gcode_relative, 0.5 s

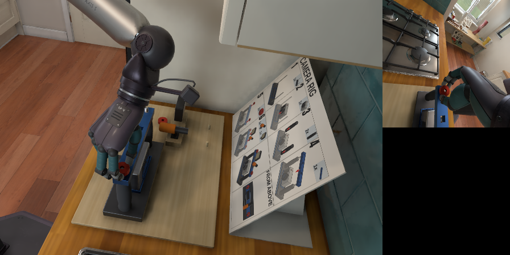R 545 70 166, 1 1 -100, -23 -97 -1, 21, tips 14 29 124, 24 64 125, 6 65 125, -10 43 56, -22 42 51. Camera 753 -267 643, -18 72 -68, 94 33 10

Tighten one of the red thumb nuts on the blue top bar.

G91 G1 X-0.6 Y0.2 Z0.0 A0.1 B0.3 C-3.4 S6.1
